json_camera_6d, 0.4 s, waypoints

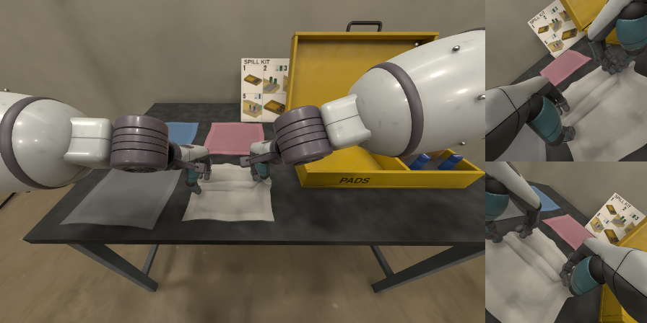R 53 52 512, 0 74 67, -23 -65 72, 0, tips 23 59 148, 32 69 154, 6 68 152. L -129 62 513, 0 74 68, -18 66 -73, 37, tips 22 -29 153, 30 -86 154, 5 -87 154. Base. Head 0 42. Camera 433, 0 -74 -67
{"right": {"position": [0.053, 0.052, 0.512], "rotation": [-0.974, 0.152, -0.168, -0.227, -0.650, 0.725], "gripper": 0.000, "thumb": [0.023, 0.059, 0.148], "index": [0.032, 0.069, 0.154], "middle": [0.006, 0.068, 0.152]}, "left": {"position": [-0.129, 0.062, 0.513], "rotation": [0.983, 0.126, -0.135, -0.184, 0.664, -0.725], "gripper": 0.037, "thumb": [0.022, -0.029, 0.153], "index": [0.030, -0.086, 0.154], "middle": [0.005, -0.087, 0.154]}, "base": [0.000, 0.000, 0.000], "head": [0.000, 0.734]}

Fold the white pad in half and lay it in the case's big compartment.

{"right": {"position": [0.053, 0.052, 0.512], "rotation": [-0.974, 0.152, -0.168, -0.226, -0.650, 0.725], "gripper": 0.000, "thumb": [0.026, 0.078, 0.139], "index": [0.029, 0.049, 0.145], "middle": [0.006, 0.062, 0.149]}, "left": {"position": [-0.129, 0.071, 0.521], "rotation": [0.983, 0.126, -0.135, -0.185, 0.663, -0.725], "gripper": 0.038, "thumb": [0.022, -0.028, 0.153], "index": [0.030, -0.087, 0.154], "middle": [0.005, -0.087, 0.154]}, "base": [0.000, 0.000, 0.000], "head": [-0.001, 0.734]}
